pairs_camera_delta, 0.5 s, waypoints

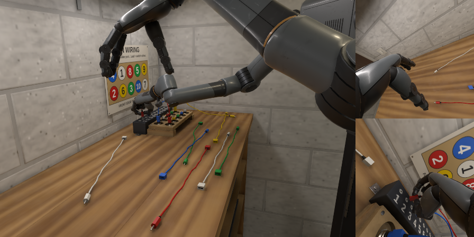R -166 -19 1176, -10 72 69, -95 -26 14, 0, tips 12 36 107, 25 55 110, 6 45 63, -14 43 56. L -77 -100 507, 2 96 27, 100 -3 4, 96, tips 17 13 122, 29 -106 123, 6 -107 125, -18 -107 121. Base. Camera 1226, -2 -96 -27

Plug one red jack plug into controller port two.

R: position x=+3 y=+9 z=+1 rotation rx=+6.3 ry=-0.8 rz=+2.9 thumb thumb_x=+7 thumb_y=+12 thumb_z=-6 index index_x=-1 index_y=-15 index_z=-9 middle middle_x=+0 middle_y=+0 middle_z=+1 ring ring_x=+0 ring_y=+0 ring_z=+0 | L: position x=+0 y=+0 z=-1 | base forward=+0 left=+0 turn_left=+0.1
